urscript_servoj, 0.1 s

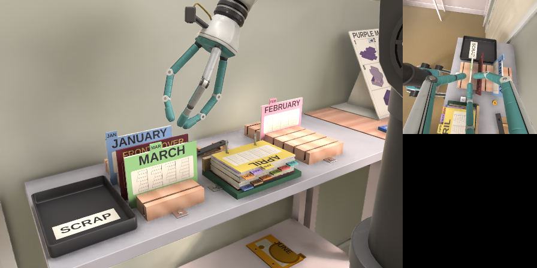R joints 35 42 -57 115 71 -70 78, 465 -25 940, -3 54 -84, 93 -30 -23, 21, tips 0 -17 199, 15 8 199, -15 8 200. Torso joints 532. Base. Camera -93 255 1144, 81 -47 -35, -51 -86 -2
servoj([0.6189, 0.7293, -1.0022, 2.0031, 1.2332, -1.2261, 1.3669])
rq_move(224)
set_thumb([0.000, -0.017, 0.199])
set_index([0.015, 0.008, 0.199])
set_middle([-0.015, 0.008, 0.200])
set_torso([0.532])
set_base([0.000, 0.000, 0.0000])

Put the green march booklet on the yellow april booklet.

servoj([0.7217, 0.6294, -1.1074, 1.9759, 1.1309, -1.3768, 1.3663])
rq_move(225)
set_middle([-0.015, 0.008, 0.199])
